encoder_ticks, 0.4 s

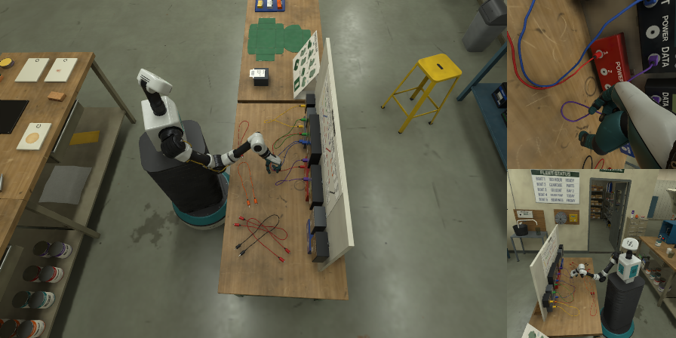R joints 31 2 98 -25 -97 -16, 516 -337 118, -20 -47 -86, 98 -11 -17, 19, tips 15 23 124, 15 71 125, 6 43 74, -10 41 66, -21 39 59. Torso joints 324. Base. Camera 251 -1034 1562, 10 46 -88, 96 -29 -5
2397,2065,3168,1763,947,1868,19,15,23,124,15,71,125,6,43,74,-10,41,66,-21,39,59,324,0,0,2048

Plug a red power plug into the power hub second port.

2393,2062,3181,1759,942,1863,19,15,22,124,15,70,125,6,43,73,-10,41,66,-21,39,60,324,-16,4,2072
